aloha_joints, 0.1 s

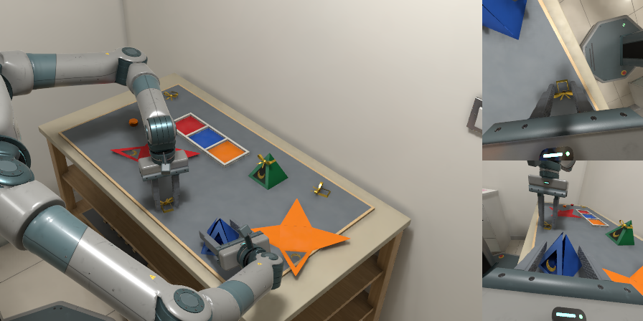R joints 64 57 -93 89 -20 54 -108, 554 -186 57, -7 95 -31, 100 7 -1, 81. L joints 76 17 -93 114 -105 89 3, 469 -4 30, 0 0 -100, -100 7 0, 42. Torso joints 693. Base. Camera 148 -1164 1115, 34 71 -61, 91 -42 2
[1.330, 0.300, -1.630, 1.988, -1.835, 1.548, 0.056, 0.33, 1.115, 0.990, -1.628, 1.550, -0.351, 0.945, -1.884, 0.63, 0.693, 0.000, 0.000, 0.000]

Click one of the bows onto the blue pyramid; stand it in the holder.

[1.320, 0.299, -1.637, 1.983, -1.850, 1.540, 0.053, 0.33, 1.115, 0.990, -1.628, 1.550, -0.351, 0.945, -1.885, 0.63, 0.693, 0.000, 0.000, 0.000]
